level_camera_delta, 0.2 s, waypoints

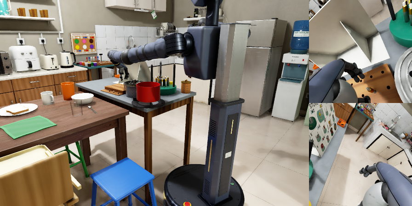R 297 115 1715, 0 100 0, -48 0 88, 95, tips 15 -8 124, 24 102 126, 7 101 125, -10 40 66, -22 39 60. L -248 340 1639, 1 100 0, -47 0 -88, 40, tips 15 -19 124, 24 -74 125, 6 -74 126, -10 -40 66, -21 -39 59. Base. Camera 1248, 0 32 95, 100 0 0

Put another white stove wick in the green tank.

R500500500500500500499t500500500i500500500m500500500r500500499l500500500 L500510500500500501493t500495500i500504500m501505500r500500500l500500500 B500500500
